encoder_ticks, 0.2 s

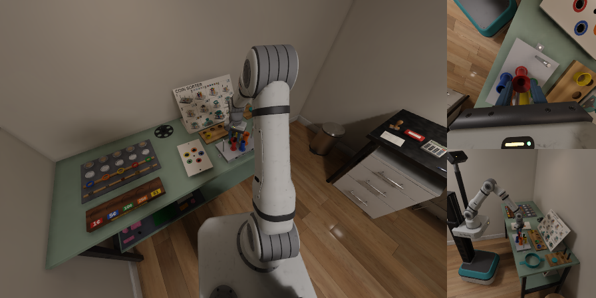R joints 1 34 106 0 40 31, 580 -5 122, 0 0 -100, 52 86 0, 37. Torso joints 521. Base. Camera 0 139 747, 63 -9 -77, -14 -99 0
2054,2430,3257,2047,2507,2397,37,521,0,0,2048

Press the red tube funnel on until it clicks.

2054,2428,3256,2047,2509,2397,37,522,0,0,2048
